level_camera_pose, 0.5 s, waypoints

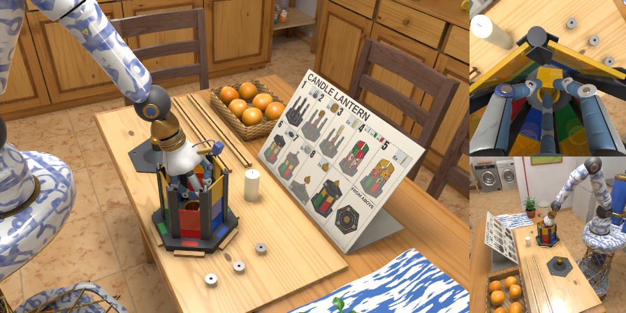R -63 650 695, 37 93 -4, -59 20 -78, 22, tips 0 -19 146, 16 9 146, -17 9 146. Base. Camera 763, 2 61 79, 100 -3 0
R484663424537593496441520422022t500500500i500500500m500500500 B500500500

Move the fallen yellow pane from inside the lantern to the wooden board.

R486671423
